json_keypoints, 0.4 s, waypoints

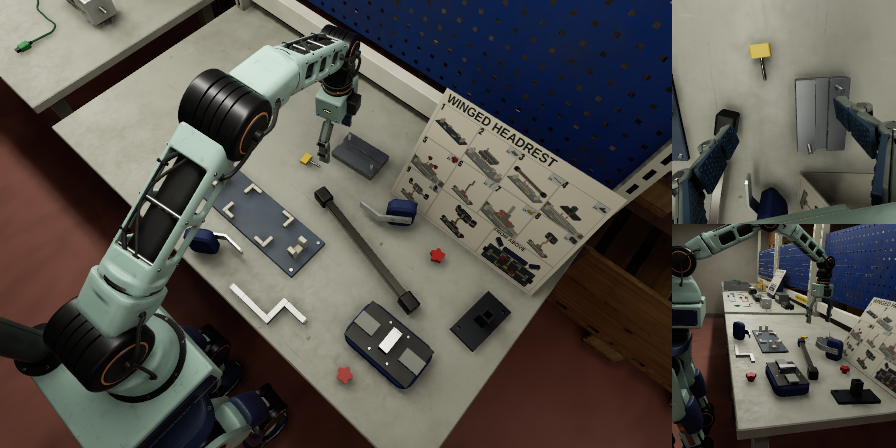R 647 118 968, -1 0 -100, 95 30 -1, 113. Base. Camera 165 -324 1830, 33 30 -90, 68 -73 0
{"arm": {"points": [648.0, 117.2, 1088.2, 583.2, 98.0, 968.8, 710.0, 137.5, 967.6]}, "base": [0.0, 0.0, 0.000]}

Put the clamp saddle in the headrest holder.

{"arm": {"points": [711.3, 84.3, 1062.0, 645.4, 78.8, 941.8, 777.6, 90.9, 942.1]}, "base": [-0.1, 0.0, 0.000]}
